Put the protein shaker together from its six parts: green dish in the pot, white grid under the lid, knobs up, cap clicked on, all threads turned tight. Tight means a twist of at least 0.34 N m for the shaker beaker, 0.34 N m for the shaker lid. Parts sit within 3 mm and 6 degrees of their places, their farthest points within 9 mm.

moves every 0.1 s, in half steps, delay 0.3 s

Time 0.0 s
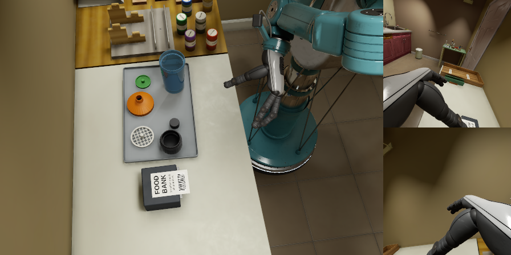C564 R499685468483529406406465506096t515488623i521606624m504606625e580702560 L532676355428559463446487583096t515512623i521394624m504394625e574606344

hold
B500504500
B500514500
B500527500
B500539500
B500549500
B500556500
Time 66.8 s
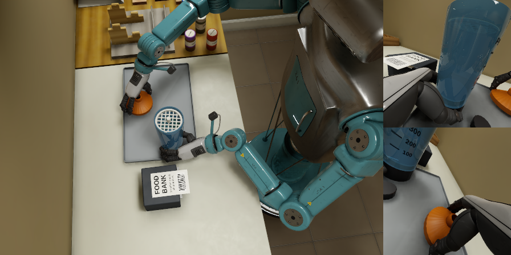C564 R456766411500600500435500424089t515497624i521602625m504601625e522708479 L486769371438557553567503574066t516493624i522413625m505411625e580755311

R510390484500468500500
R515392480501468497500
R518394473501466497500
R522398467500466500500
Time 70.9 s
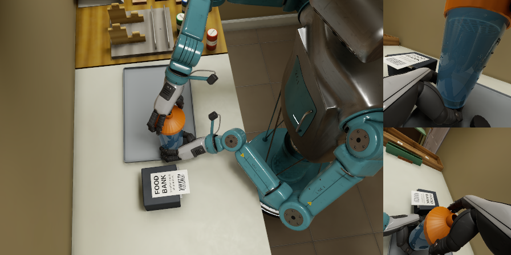C564 R486725371500600500424500435089t516497624i521602625m504601625e517683459 L486768371438557554567503574066t516493624i521413625m505411625e580755311

R496504497502608499500
R496504497502608499500
R498504496501608502500
R499504498501608502500e543502391
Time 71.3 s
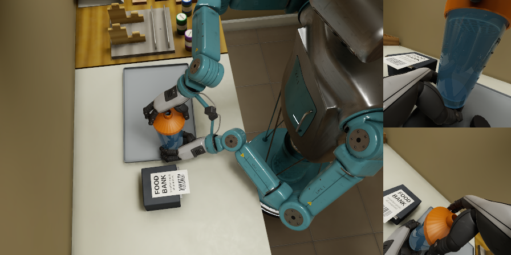C564 R486725371501600500400501507089t516497624i521601625m504601625e519680442 L486768371438557554567503574066t516493624i521413625m505411625e580755311

R500504500500580500500
R500502500500538500500
hold
hold
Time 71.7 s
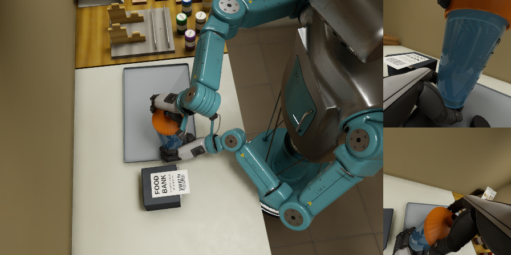C564 R485725370500600499429500570089t515497624i521601625m504601625e527680422 L486768371438557554567503574066t516493624i521413625m505411625e580755311

Rt502544497i498470503m502485501
Rt501521501i499486502m501493500
R497502499500502500500t500499500i500500501m499500500
Ri500501500m500501500
Rt500499500i500501500m500502500
Rt501499500i500501499m500502500
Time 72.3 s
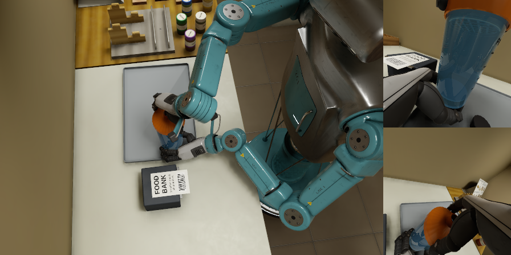C564 R486725371500600500432500573090t515496624i521602625m504601625e528680420 L486768371438557554567503574066t516493624i521413625m505411625e580755311

Ri500503499m500503500
Rt501495500i500503499m500503500
R500502500500494500500t501494499
R498502501500460500500t500495499
R497500504500422500500t500499500e464482582
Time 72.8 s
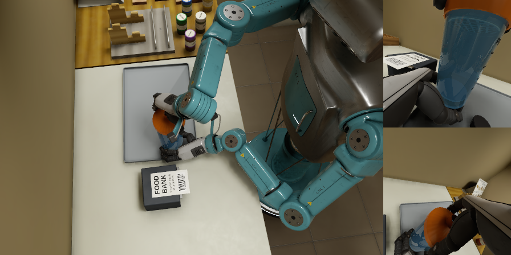C564 R485725370500600500433500574096t515492624i521605624m503605625e528681420 L486769371438557554567503574066t516493624i521413625m505411625e580755311

R498498505500404500500m501500500
R500500504499400498500i500499500
R498502501499400498500
R498500501500402500500e484508587
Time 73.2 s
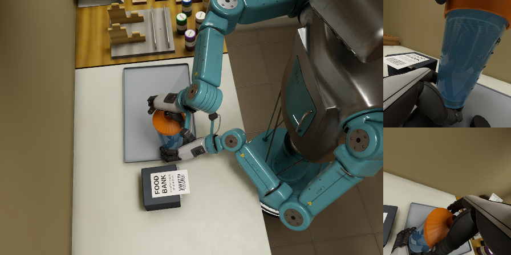C564 R485725371499600500406500535096t515487623i521607624m504606625e522678434 L486769371438557554567503574066t516493624i521413625m505411625e580755311

R500500500500402500500
R500500500499402498500
R500502500499402498500
R497500499500402500500
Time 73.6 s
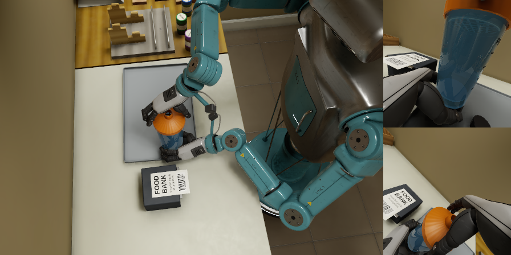C564 R485725371500600500407500463096t515488623i521605624m504606625e518680453 L486768371438557554567503574066t516493624i521413625m505411625e580755311

R497500499500402500500
R497500499500404500500
R498502501500404500500
R498502501500402500500t500502500i500494501m500498500
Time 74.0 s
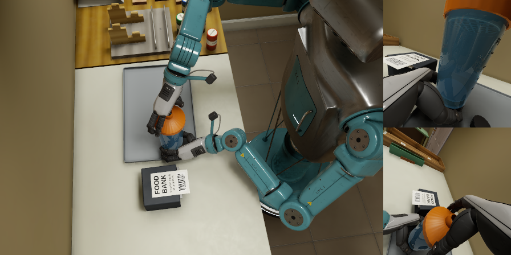C564 R485725371500600500455500411096t515488623i521605624m504606625e517687461 L486769371438557554567503574066t516493624i521413625m505411625e580755311

R499502498500406500500t500504501i500490501m500495500
R499500498500414500500t500505501i500495501
R500502500500434500500t500508501i500499501m500495500
R501500502501466502500t500503501m500495500
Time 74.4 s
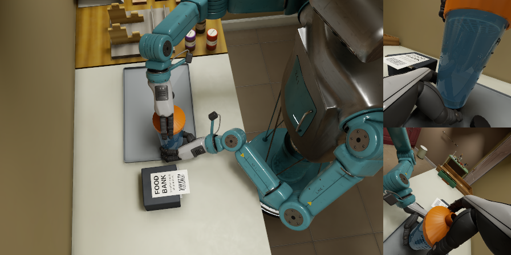C564 R485725371500600500522500403096t515490623i521601625m504604625e517692449 L486768371438557554567503574066t516493624i521413625m505411625e580755311

Rm500495500
Rt500508501i500493501m500498500
Rt500527502i500482502m500493500
Rt501543499i500472502m500487500
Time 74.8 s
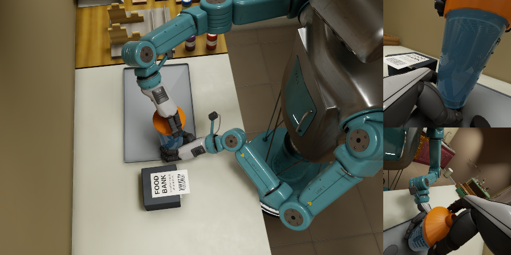C564 R485725371500600500551500414094t516492624i521602625m504600625e520689438 L486768371438557554567503574066t516493624i521413625m505411625e580755311

Rt502547497i499469501m500484500
Ri499468501m500483500
R498502501500516500500
R498502501500546500500e484506569
R498502501500570500500
R498502501499586498500
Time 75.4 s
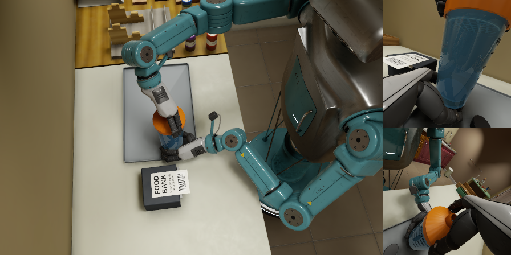C564 R485725371500600500549500413089t515496625i521600625m504599625e519690440 L486769371438557554567503574066t516493624i521413625m505411625e580755311

R500502500497596499500
R500504500498598501500
R500504500500596500500
R499504498499596498500
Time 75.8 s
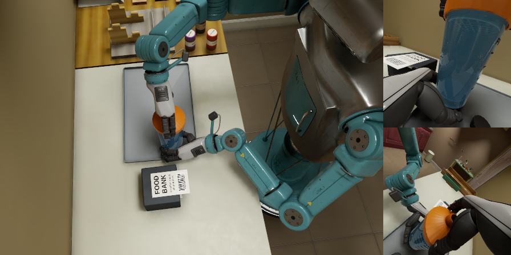C564 R485725371500600501498501400089t515496625i521600625m504599625e517689458 L486768371438557554567503574066t516493624i521413625m505411625e580755311

R499504498497598499500
R497504499500600500500e504464458
R497504499500602500500
R497504499500602500500
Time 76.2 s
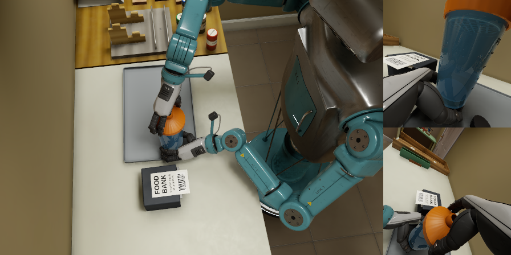C564 R485725371500600500434501425089t515496624i521600625m504599625e518682460 L486769371438557554567503574066t516493624i521413625m505411625e580755311

R497504499500600500500e513484412
R497504499501600502500
R497504499501602502500
R497504499502602499500
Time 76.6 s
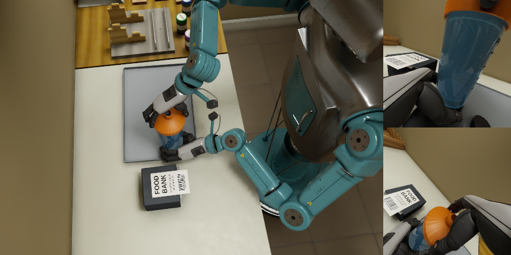C564 R485725371501600499401501489089t515495624i521599625m504599625e519677445 L486768371438557554567503574066t516493624i521413625m505411625e580755311

R500504500502598499500
R503504501503568501500
R503504501503530501500t505547497m501485500
hold
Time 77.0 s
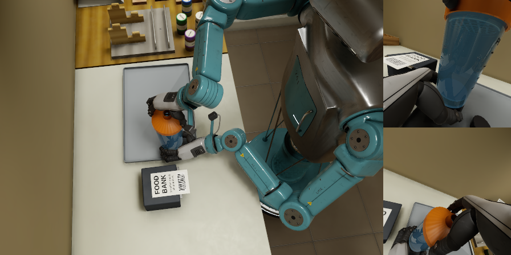C564 R485726371501600499418501558089t514495624i521599625m504598625e525679425 L485768371438557554567503574066t516493624i521413625m505411625e580755311

hold
Rt504541499i498474502m501487500
R498502501t501517502i499489502m500495500
R498502501502502499500t499500500i500501500m500501500
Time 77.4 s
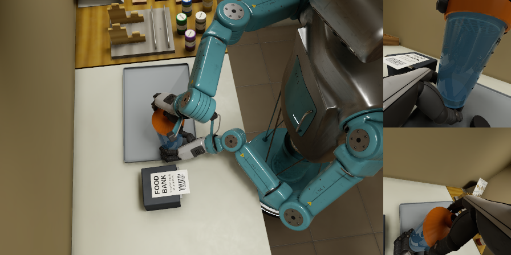C564 R485726371500600500433500574089t515495624i521599625m504598625e527680421 L485768371438557554567503574066t516493624i521413625m505411625e580755311

Rt500499500
Rt500499500i500502500m500502500
Rt501500500i500502500m500503500
R500502500t501498500i500504499m500505500
R500502500500494500500t502497499i500504499m500506500
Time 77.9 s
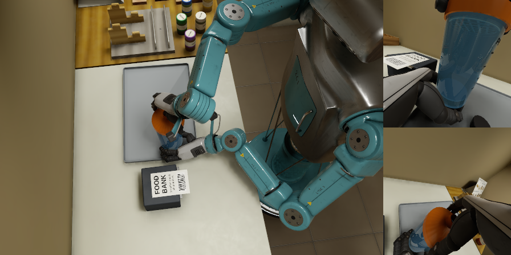C564 R485726371500600500433500575094t514491623i521601625m504600625e528680420 L485768371438557554567503574066t516493624i521413625m505411625e580755311

R500502500500464500500t502497499m500504500e482484537
R500500500499432498500
R501500502499418498500t500499500
R500500500500414500500t500500501
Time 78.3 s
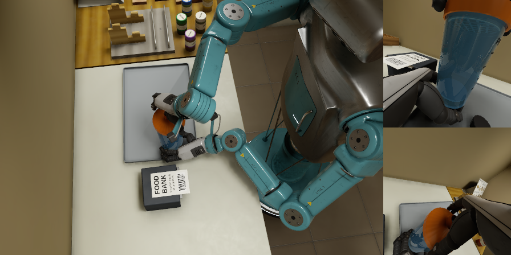C564 R485726371500600500426500567096t515488623i521606624m504606625e526679424 L486769371438557554567503574066t516493624i521413625m505411625e580755311

R499500498500414500500
R500500500499414498500t500509502i500493501m500497500e483498581
R500500500499414498500t500508502i500491501m500495500
R498500501500422500500t500502501i500492501
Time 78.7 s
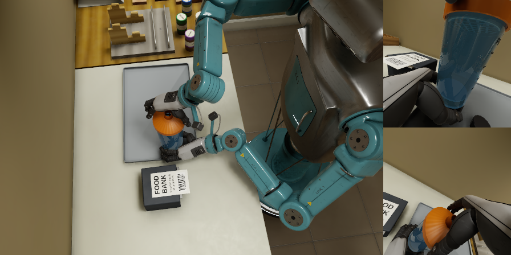C564 R485726371500600500401500511096t515487623i521606624m504606625e520677441 L486769371438557554567503574066t516493624i521413625m505411625e580755311

R498502501500452500500i500499500m500495500
Rm500495500
R500500500499498498500m500495500
Rm500495500
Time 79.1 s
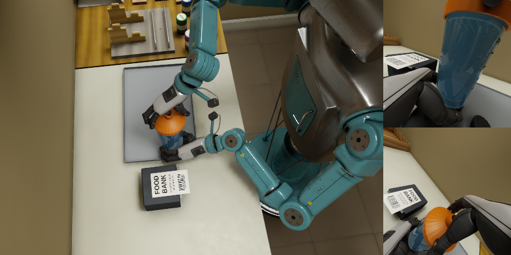C564 R485726371500600500409500459096t516489623i521600625m504601625e518679454 L486769371438557554567503574066t516493624i521413625m505411625e580755311

Rt499516503i500488502
Rt500533504i499477502m500490500
Rt501547502i499468501m500485500
R499502498500506500500t501545501
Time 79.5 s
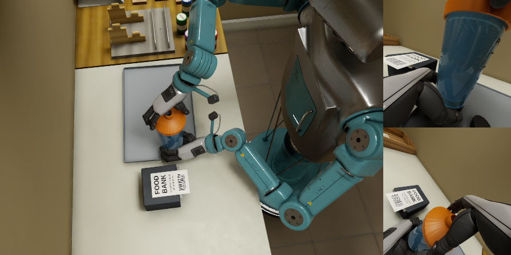C564 R485726371500600500409500458092t516491624i521599625m504598625e518679454 L486769371438557554567503574066t516493624i521413625m505411625e580755311

R497502499500538500500t501546500i499467499m501483499
R498504501500574500500t502546500
R499504498501592502500e514486422
R500504500501588502500
R500504500501558502500
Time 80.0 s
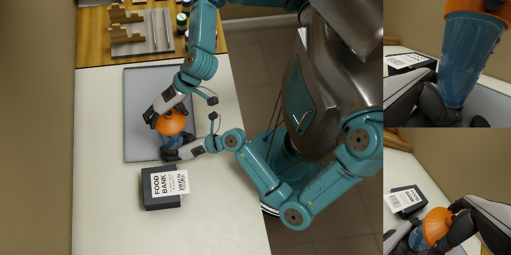C564 R485726371501600500403501476090t515493624i521598625m504597625e519678448 L486769371438557554567503574066t516493624i521413625m505411625e580755311

Rt506547501i499469500
hold
R498502501
R498502501500506500500t508547501
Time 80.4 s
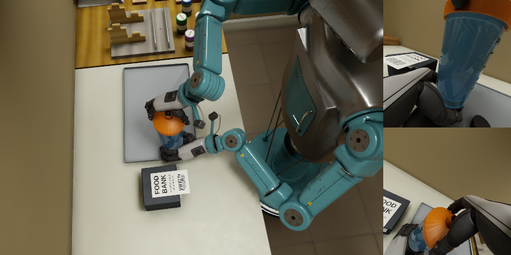C564 R485726371500600500403500526090t512492624i522597625m504597625e521677437 L486769371438557554567503574066t515493624i521413625m505411625e580755311

R498504501500530500500
R497504499501556502500t509547501
R499504498501570502500
R499504498500568500500
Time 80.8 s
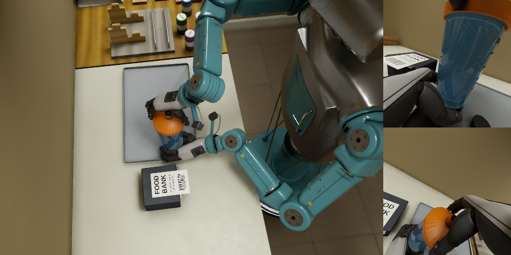C564 R485726371501600499405501530090t513492624i522597625m505597625e522678435 L486768371438557554567503574066t515493624i521413625m505411625e580755311

R498504501502544499500t511547501m499484500
R497502504503520501500t516547501i496470499m498484499
Rt519547501m497483499
Rt521547501 Lt507457490m500516498
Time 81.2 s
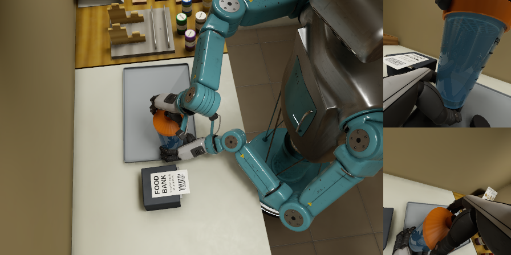C564 R485726371501600499426501567089t508492624i524596625m506597625e526680423 L486768371439557555568502573066t512492624i522413625m505410625e580754310

Rt516535504i497477501m499488500
R496504502500508500500t504512503i499492501m500496500 Lt508457490
Rt498500500i500501500m501501500
R498502501t499500500i500502500m501502500
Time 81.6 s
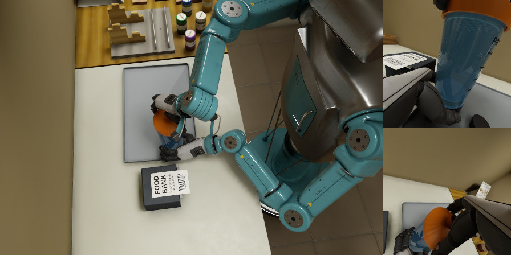C564 R485726371500600500427500569089t509492624i523596625m504596625e526680423 L485768372440557556569502572066t512492624i522413625m505410625e580754310

Rt502500500i499502500m501503500e504496494 Lt508457490
Rt502500500i500502500m500503500
Rt503499500i499504500m500507500
Rt506498500i498508498m499507500
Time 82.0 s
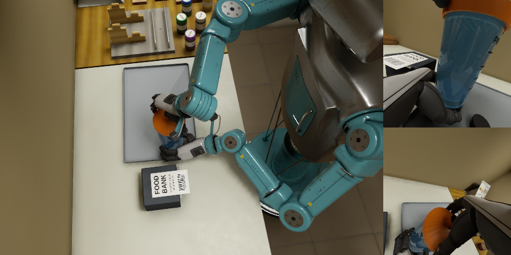C564 R485726371500600500429500570094t506489622i524598625m505598625e526680422 L486769372439557555568502573066t515493624i522413625m505411625e580755310

Rt509498501i498505499
Rt509499501
Rt508500501i499500500
Lt502456490
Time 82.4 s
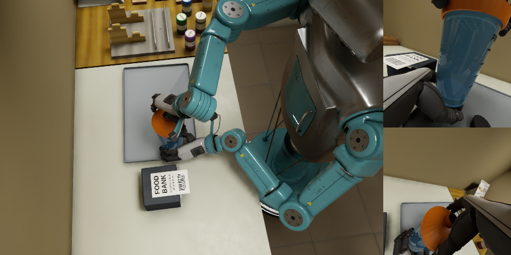C564 R485726371500600500430500571096t509488622i523603625m505604625e527679422 L485769371438557554567503574066t518493624i522413625m505411625e580755311

R500498500t503501501
R500484500t501502501
R497466499t500502501
R499450498t497500500
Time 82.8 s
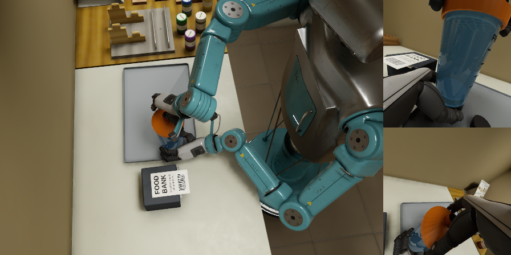C564 R485726371500600500430500571096t519486623i521605624m504606625e527679422 L485769371438557554567503574066t518493624i522413625m505411625e580755311

R500440500t496500500
R500446500
R500460500500492500500
R500480500500458500500e483476544
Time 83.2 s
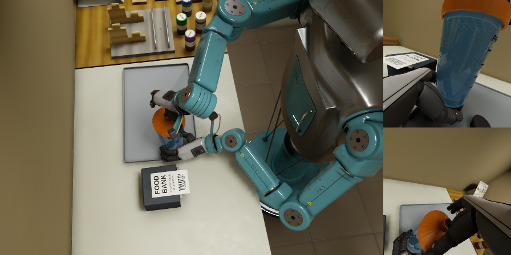C564 R485718371500600500430500571096t518488623i521606624m504606625e528675421 L486769371438557554567503574066t517493624i522413625m505411625e580755311

R500494500500422500500e467480584
R499500503500400500500
R500500500500394500500
R500500500500426500500
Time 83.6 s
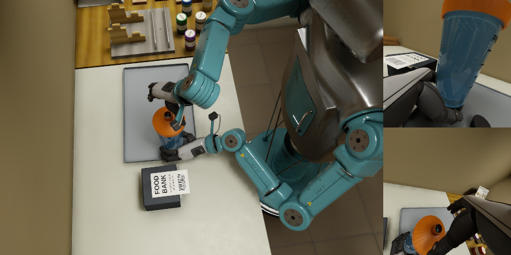C564 R485711371500600500417500555096t515488623i521606624m504606625e526670430 L486769371438557554567503574066t517493624i522413625m505411625e580755311

hold
R499500498499494498500
hold
hold
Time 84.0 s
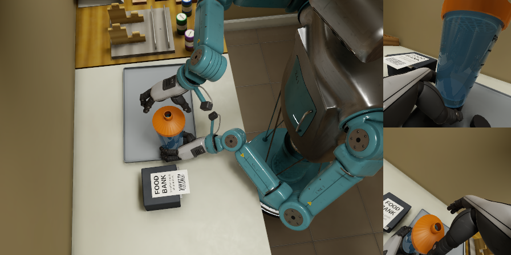C564 R485711372500600500400500498096t515488623i521606624m504606625e521671444 L486769371438557553567503574066t517493624i522413625m505411625e580755311

hold
hold
hold
Ri499500500m500487500
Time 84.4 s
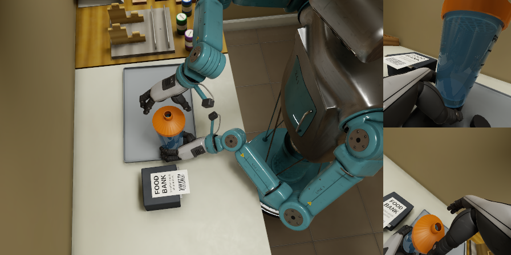C564 R485711371500600500400500497096t515488623i521606624m504606625e521671444 L486769371438557554567503574066t517493624i522413625m505411625e580755311

Ri496500500m500461491 Lt502456490
Ri495500500m501443468
Ri495500500m502453453
Rm502476459
hold
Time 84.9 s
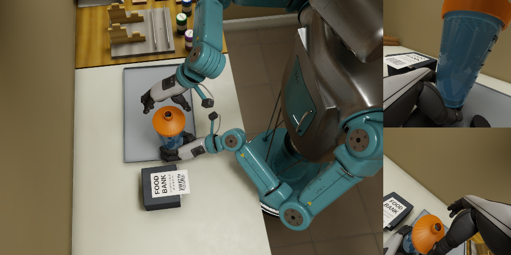C564 R485711371500600500400500497084t515488623i518606624m504567615e521671444 L486769371438557554567503574066t516493624i522413625m505411625e580755311

Rm500499493
hold
R501492502498500501500t500504501i500490502
R501470511491500500500t500510502i500485502e500486524
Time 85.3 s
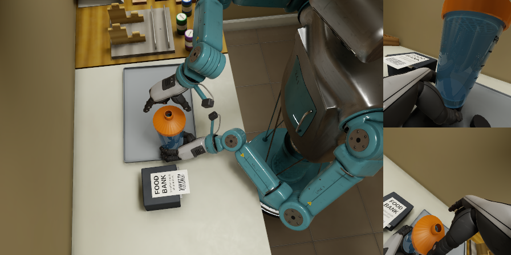C564 R485711371500600500400500497072t515488623i515606624m506543575e521671444 L486769371438557554567503574066t516493624i522413625m505411625e580755311

R500454522484500499500t500511501i500484501e499478540
R502460532484498499500t500513500i500488500e499488554
R503480539487498500500t500510500i500489500
R503506543486498498500t500511500i500495500
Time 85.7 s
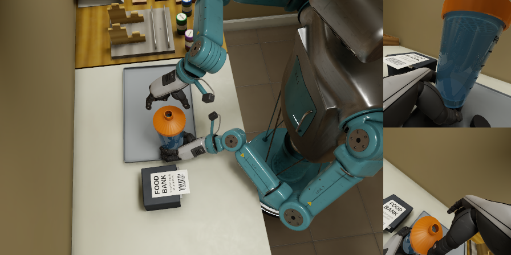C564 R485705373500600494400500497056t516496625i515591626m506543575e521669449 L486769371438557554567503574066t516493624i522413625m505411625e580755311

R502534546481498498500t500512500i500495500
R502568546477498498500t500501500i500498500
R503590543475498499500t500511499i501485498m500500498
R503602534472498498500t500501500i500497500m500500499e507576583
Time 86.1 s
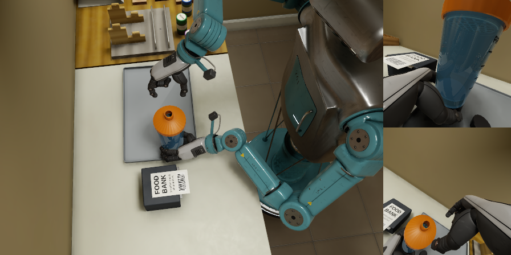C564 R486706382501598482400500495038t516510625i515582625m506543575e520672464 L486769371438557554567503574066t515493624i522413625m505411625e581755311

R502606528470498497500t500503500e514578575
R501606521470498497500m500500501
R501606520471496499500
R501608515471496499500t500501500
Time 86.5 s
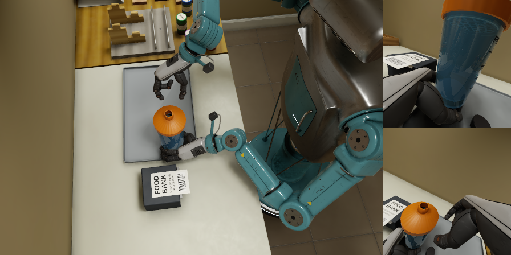C564 R486726389502593462400500494030t515515625i516576625m506543573e521688481 L486769371438557554567503574066t515493624i522413625m505411625e580755311

R499610512470498497500e534580539
R500608509471498496500e534574530
R499596507475498499500e533568522 Lt505456490
R500576504481498498500
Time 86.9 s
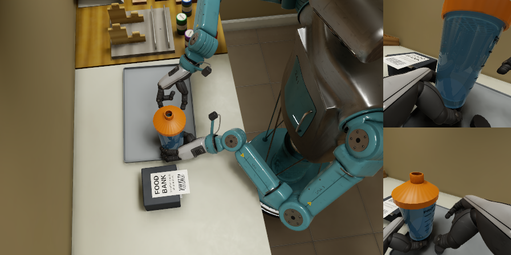C564 R487749391505582443400500491030t515515625i515578625m506543574e527707492 L486769371438557554567503574066t515493624i521413625m505411625e580755311

R499554503488500499500
R500536500494500501500
R499528498
R499526498
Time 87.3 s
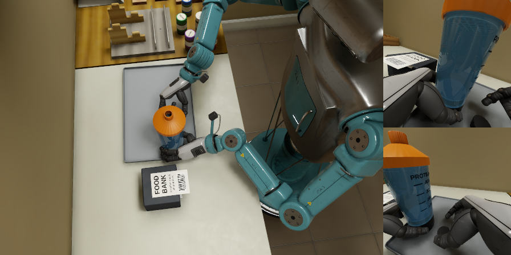C564 R487765392507573432400500490030t515515625i515578625m506543574e533718495 L486769371438557553567503574066t516493624i521413625m505411625e580755311

R500522500
R500512500
hold
hold
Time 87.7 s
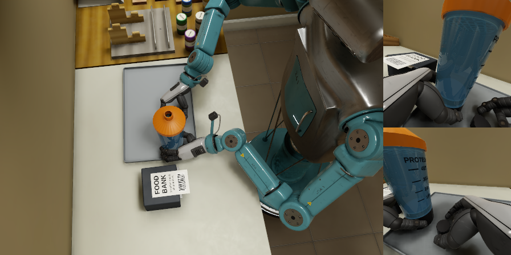C564 R487771392507572431401500490030t515515625i515578625m506543574e534722494 L486769371438557553567503574066t516493624i521413625m505411625e580755311

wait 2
R498498501
Rt500503500i500497500
Rt500505500i500495500
Rt500505500i500495500
Rt500505500i500495500
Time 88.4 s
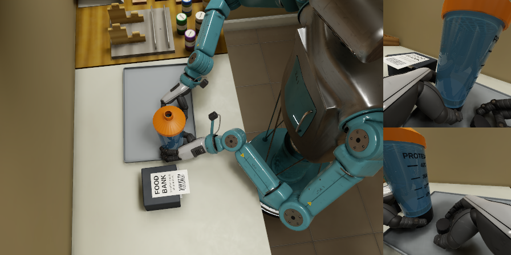C564 R487771392507572431401500490030t515515625i515578625m506543574e534722494 L486769371438557553567503574066t516493624i521413625m505411625e580755311

Rt500505500i500495500
Rt500505500i500495500
Rt500505500i500495500
Rt500502499i500497499
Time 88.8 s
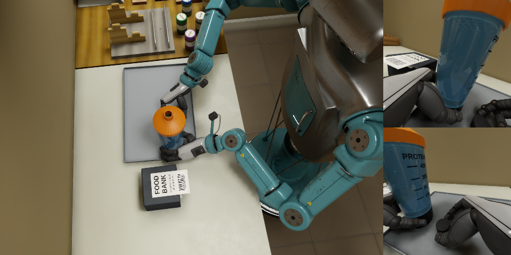C564 R487771392507572431401500490022t516521625i515572626m506543574e534722494 L486769371438557553567503574066t516493624i521413625m505411625e580755311

Rt500507498i501492498m500500498
Rt500512497i501488497m500500497
R498498501t500514497i501487497m500500497
R500486500t501513497m500500497
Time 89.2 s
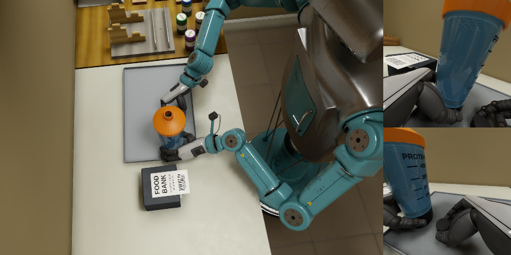C564 R487771392507572431401500490018t516523625i515570626m506543574e534722494 L486769371438557553567503574066t516493624i521413625m505411625e580755311

R497468499m500500497
R483446497t502513497m500500497
R466430494i502487497m500500497e475446494
R450418488
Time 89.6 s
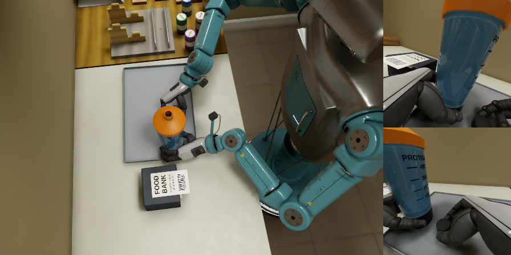C564 R487769392507573431401500490017t515524624i515569625m506543570e534721494 L486769371438557553567503574066t516493624i521413625m505411625e580755311

R439410485m500500497
R439406483
R446402479m500500497
R455400475e476436467
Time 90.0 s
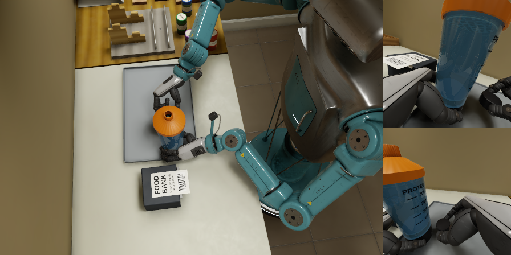C564 R479753390507572431401500490017t515524624i515569625m506543567e528709492 L486769371438557553567503574066t516493624i521413625m505411625e581755311

R467398472e479436466
R483398468m500501499e483444468
R502400466e489450472
R523412465e493454477
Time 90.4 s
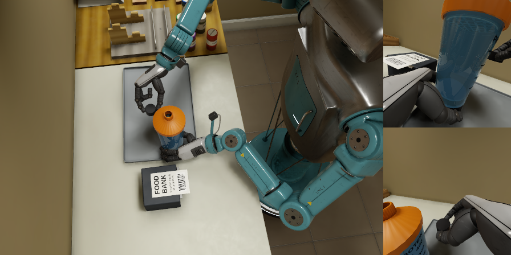C564 R468732386507573431401500490017t515524624i515569625m506544564e523695485 L486769371438557553567503574066t516493624i521413625m505411625e581755311

R541420465
R556446469
R561466471
R558490477
